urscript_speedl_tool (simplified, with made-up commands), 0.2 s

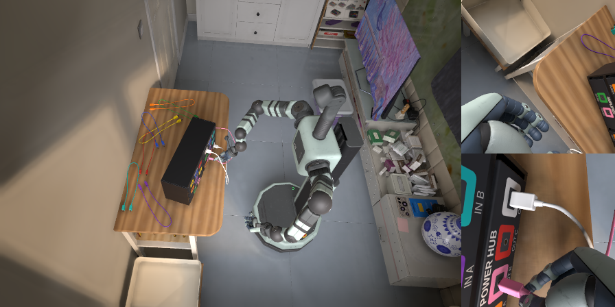R -7 1615 1011, -88 28 -38, 12 91 39, 0, tips 13 33 104, 16 45 105, 6 37 58, -8 34 52. L 169 1439 579, -36 19 91, 40 -86 33, 24, tips 12 -21 104, 18 -58 106, 3 -57 105, -10 -58 102. Base. Camera 1658, 5 83 55, 100 -5 0

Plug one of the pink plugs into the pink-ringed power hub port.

right: speedl(in_tool([0.009, 0.001, 0.005, 0.02, -0.01, 0.00]), a=5)
right: rq_move(255)
right: set_thumb([0.000, 0.000, 0.000])
right: set_index([0.000, 0.000, 0.000])
right: set_middle([0.001, 0.000, -0.012])
right: set_ring([0.000, 0.000, -0.008])
left: speedl(in_tool([0.000, 0.000, 0.000, 0.00, 0.00, 0.00]), a=5)
left: rq_move(181)
left: set_thumb([0.000, 0.000, 0.000])
left: set_index([0.000, 0.000, 0.000])
left: set_middle([0.000, 0.000, 0.000])
left: set_ring([0.000, 0.000, 0.000])
set_base([0.000, 0.000, 0.00])
